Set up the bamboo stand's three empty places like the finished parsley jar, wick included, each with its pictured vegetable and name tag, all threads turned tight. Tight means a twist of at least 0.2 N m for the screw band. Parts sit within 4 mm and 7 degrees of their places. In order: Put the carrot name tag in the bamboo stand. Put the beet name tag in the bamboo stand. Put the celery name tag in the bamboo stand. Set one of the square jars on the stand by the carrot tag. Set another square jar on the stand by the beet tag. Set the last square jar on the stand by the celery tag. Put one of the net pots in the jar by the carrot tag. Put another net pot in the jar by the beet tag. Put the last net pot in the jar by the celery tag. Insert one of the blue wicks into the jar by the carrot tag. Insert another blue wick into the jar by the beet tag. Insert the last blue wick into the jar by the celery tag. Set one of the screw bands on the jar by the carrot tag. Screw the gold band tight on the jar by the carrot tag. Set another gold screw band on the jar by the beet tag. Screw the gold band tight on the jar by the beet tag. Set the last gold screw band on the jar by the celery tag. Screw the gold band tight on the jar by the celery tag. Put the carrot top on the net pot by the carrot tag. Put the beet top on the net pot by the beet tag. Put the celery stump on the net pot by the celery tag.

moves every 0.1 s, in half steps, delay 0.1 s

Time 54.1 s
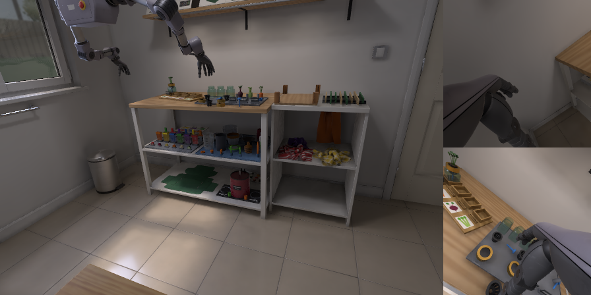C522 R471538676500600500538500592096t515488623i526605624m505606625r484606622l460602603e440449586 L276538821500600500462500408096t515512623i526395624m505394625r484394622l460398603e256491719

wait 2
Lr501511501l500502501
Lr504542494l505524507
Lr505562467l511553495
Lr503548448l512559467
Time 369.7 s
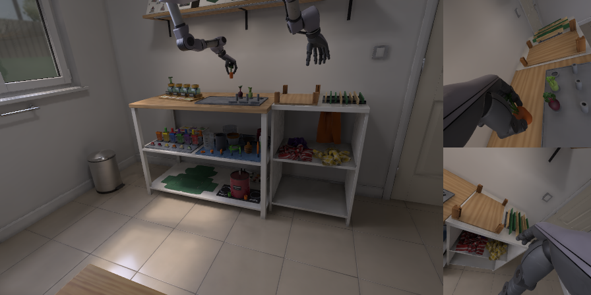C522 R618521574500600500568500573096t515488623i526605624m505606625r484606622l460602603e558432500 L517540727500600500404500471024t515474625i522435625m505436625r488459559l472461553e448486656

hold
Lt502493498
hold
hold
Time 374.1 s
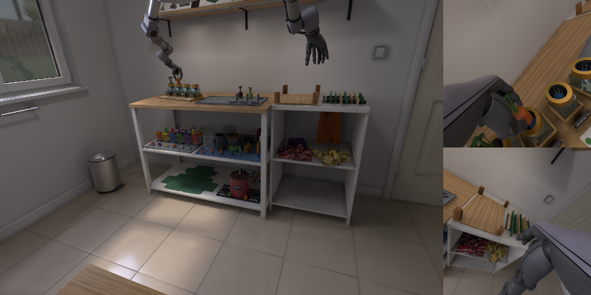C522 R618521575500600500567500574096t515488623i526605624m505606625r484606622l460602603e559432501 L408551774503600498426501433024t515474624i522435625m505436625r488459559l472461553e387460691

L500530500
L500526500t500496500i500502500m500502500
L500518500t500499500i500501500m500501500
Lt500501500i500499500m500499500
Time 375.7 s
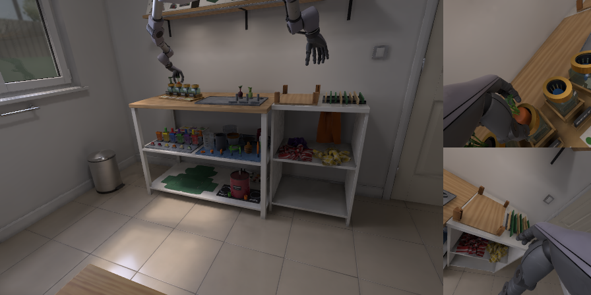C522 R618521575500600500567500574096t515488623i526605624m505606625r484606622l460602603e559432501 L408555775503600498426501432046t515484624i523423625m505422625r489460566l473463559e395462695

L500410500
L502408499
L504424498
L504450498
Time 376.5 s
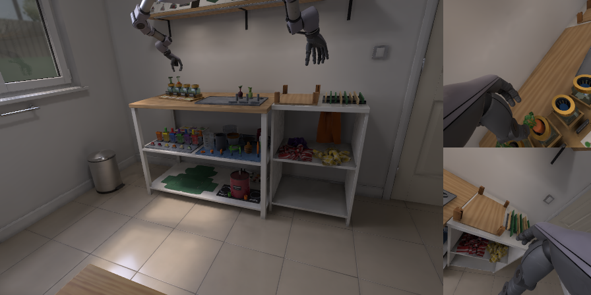C522 R618521575500600500567500574096t515488623i526605624m505606625r484606622l460602603e559432501 L408532774503600498426501432046t515484624i523423625m505422625r489460566l473463559e372447690

L500500500498500501500
hold
hold
hold
B502494500
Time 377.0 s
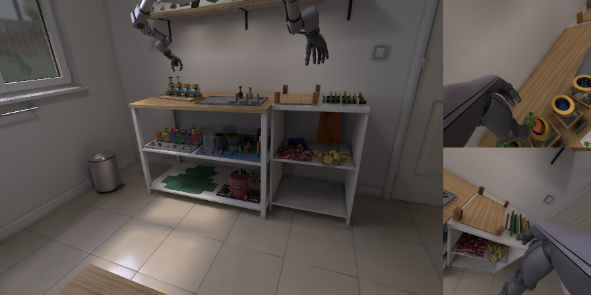C522 R618521575500600500567500574096t515488623i526605624m505606625r484606622l460602603e559432501 L408532774503600498426500432046t515484624i523423625m505422625r489460566l473463559e372447690

B506483500
B512468499
B516456499
B519447499
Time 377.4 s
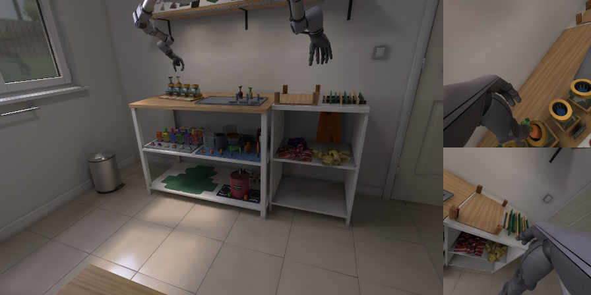C522 R624521573500600500567500574096t515488623i526605624m505606625r484606622l460602603e565432498 L414532772503600498426500432046t515484624i523423625m505422625r489460566l473463559e378447687

B521442500
B521443500
B519450500
B515458499
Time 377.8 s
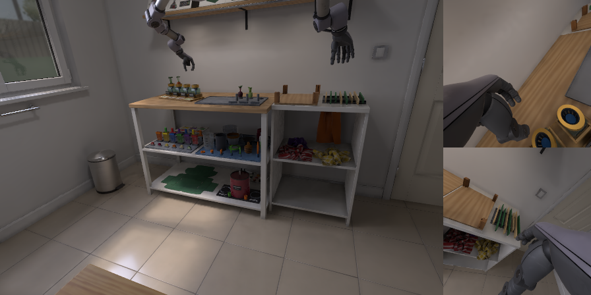C522 R650521562500600500567500574096t515488623i526605624m505606625r484606622l460602603e593432487 L440532761503600498426500432046t515484624i523423625m505422625r489460566l473463559e406447676

B510471499
B505485500
hold
hold
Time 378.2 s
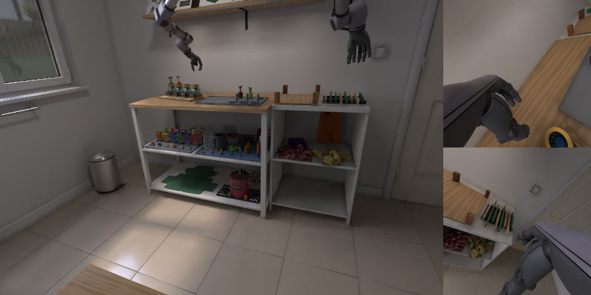C522 R661521557500600500567500574096t515488623i526605624m505606625r484606622l460602603e601432483 L451532757503600497426500433046t515484624i523423625m505422625r489460566l473463559e414447673

hold
hold
hold
L516504492500498500500t500501500i500499500
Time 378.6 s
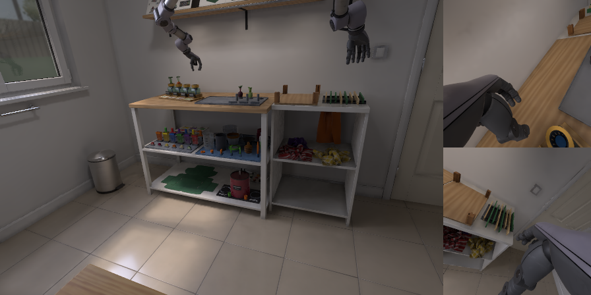C522 R660521558500600500567500574096t515488623i526605624m505606625r484606622l460602603e600432484 L450532757503600498426500432046t515484624i523423625m505422625r489460566l473463559e414447673

L535510480t500504500i500496500m500496500
L562520464500494500500t500505500i500495500m500495500
L582526454501492502500
L598530446501492502500
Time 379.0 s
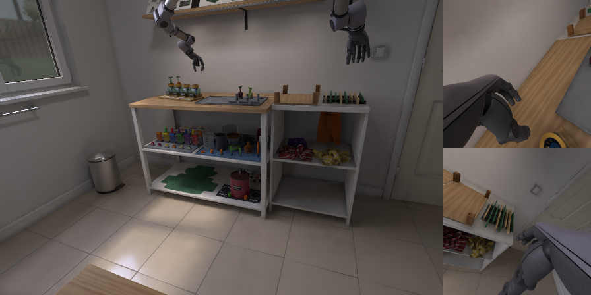C522 R660521558500600500567500574096t515488623i526605624m505606625r484606622l460602603e600432484 L459534752502600498428500430054t515488624i524419625m505418625r489460566l473463559e415454667

L606530444503490501500
L612530441502490499500
L610532442500490500500
L610532442501490502500
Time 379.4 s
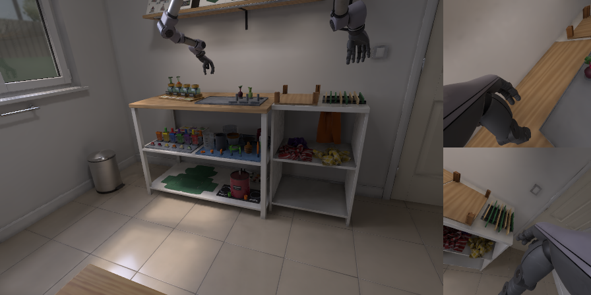C522 R660521558500600500567500574096t515488623i526605624m505606625r484606622l460602603e600432484 L481541740502600498433500426056t515489624i524418625m505418625r489460566l473463559e427471655

L613532440501490502500
L609532440501490502500
L609532440503490501500
L611534440503490501500
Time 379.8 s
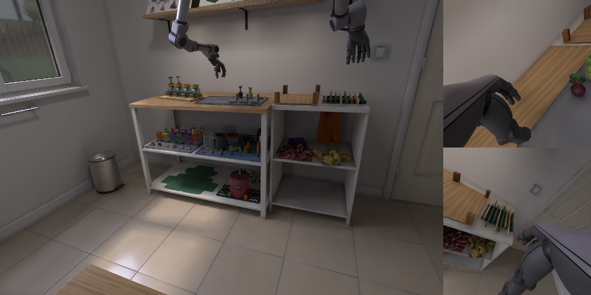C522 R660521558500600500567500574096t515488623i526605624m505606625r484606622l460602603e600432484 L504547728501600499439500421056t515489624i524418625m505418625r489460566l473463559e449485640

L606532444501492502500
L603530446501492502500
L594526450501492502500
L570520460500494500500
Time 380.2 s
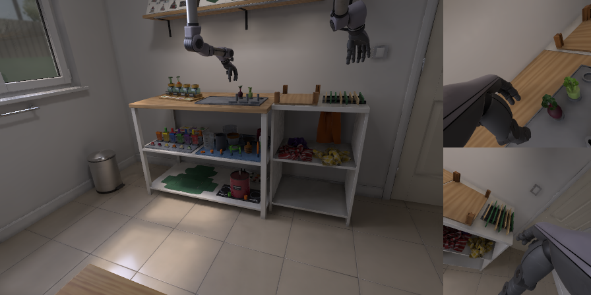C522 R660521558500600500567500574096t515488623i526605624m505606625r484606622l460602603e600432484 L526554716500600500444500417056t515489624i524418625m505418625r489460566l473463559e471489629

L549514473500496500500
L521508489
L507502496
hold
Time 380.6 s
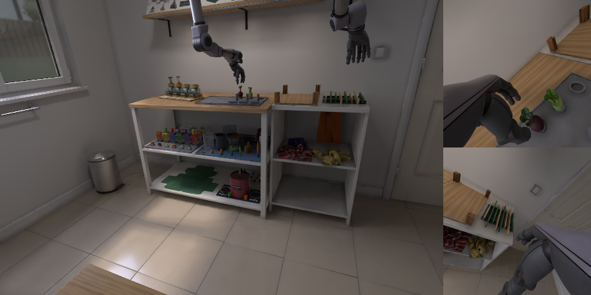C522 R660521558500600500567500574096t515488623i526605624m505606625r484606622l460602603e600432484 L535556711500600500446500416056t515489624i524418625m505418625r489460566l473463559e478489626

hold
hold
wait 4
L498502501
L496502502
